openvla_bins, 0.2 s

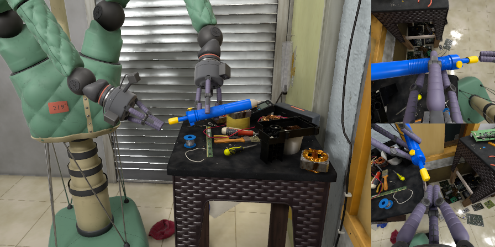R -73 4 888, 87 49 -4, -4 -1 -100, 2. L 61 -28 894, -5 93 -35, -91 -19 -36, 41. Camera 495, -3 -93 -37

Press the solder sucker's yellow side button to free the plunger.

138 125 126 130 128 126 3 128 128 128 128 128 128 78
